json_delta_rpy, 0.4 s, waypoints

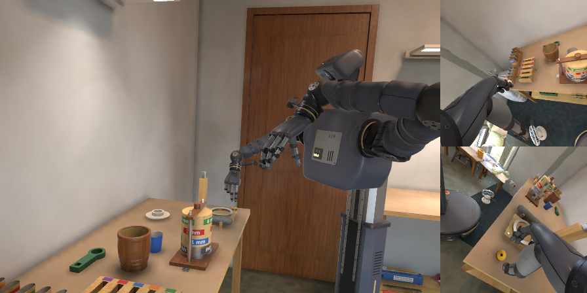R 172 -542 71, 0 0 -100, 58 81 1, 52, tips 15 13 124, 24 80 125, 6 80 125, -10 41 66, -21 39 60. L 401 143 382, 0 0 -100, -100 0 0, 96, tips 15 12 123, 21 -106 124, 4 -106 125, -13 -107 122, -28 -104 102. Base. Camera 914 846 528, -42 -90 -12, -91 42 4

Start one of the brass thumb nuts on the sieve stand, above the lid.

{"right": {"position": {"x": 0.4, "y": -0.1, "z": -26.1}, "rotation": {"roll": -0.2, "pitch": 0.2, "yaw": 0.0}, "grip": 0.45, "thumb": {"thumb_x": 0.0, "thumb_y": 5.0, "thumb_z": 0.0}, "index": {"index_x": 0.0, "index_y": -5.0, "index_z": 0.0}, "middle": {"middle_x": 0.0, "middle_y": -5.0, "middle_z": 0.0}, "ring": {"ring_x": 0.0, "ring_y": 0.1, "ring_z": -0.7}, "little": {"little_x": 0.2, "little_y": -0.1, "little_z": -0.1}}, "left": {"position": {"x": 0.1, "y": 0.1, "z": 0.1}, "rotation": {"roll": 0.0, "pitch": -0.1, "yaw": 0.0}}, "base": {"forward": 0.1, "left": 0.0, "turn_left": 0.0}}
